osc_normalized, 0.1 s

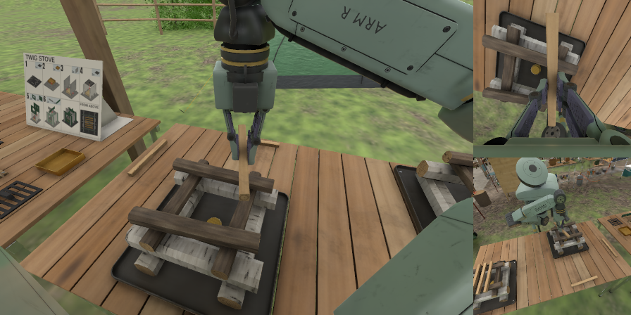R 488 174 235, 1 0 -100, 49 -87 1, 15. Base. Camera 230 42 459, 67 38 -64, 49 -87 0

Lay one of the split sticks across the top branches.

[-0.087, 0.007, -0.029, -0.005, 0.004, -0.102, 0.99, 0.000, 0.000, 0.000]
